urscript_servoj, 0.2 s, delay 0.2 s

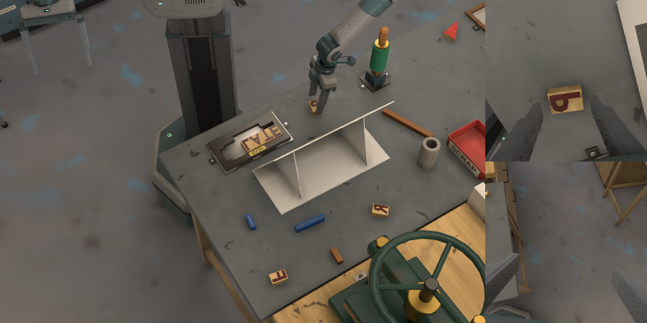R joints -9 129 34 135 -75 56 -124, 489 -276 1400, 52 9 -85, 17 -98 0, 128. L joints 44 92 -103 136 -137 45 -13, 225 427 897, 3 -12 -99, 96 29 0, 66. Torso joints 883. Base. Camera 1621 287 2682, -54 -5 -84, -2 100 -5
servoj([-0.1550, 2.2543, 0.5929, 2.3561, -1.3067, 0.9751, -2.1606]) # right
rq_move(0) # right
servoj([0.7628, 1.6034, -1.7929, 2.3698, -2.3913, 0.7839, -0.2272]) # left
rq_move(124) # left
set_torso([0.883])
set_base([0.000, 0.000, 0.0000])

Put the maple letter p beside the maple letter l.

servoj([-0.1541, 2.2542, 0.5927, 2.3570, -1.3070, 0.9757, -2.1601]) # right
servoj([0.7383, 1.5659, -1.8096, 2.3309, -2.4388, 0.7597, -0.1910]) # left
set_base([0.000, 0.000, -0.0005])
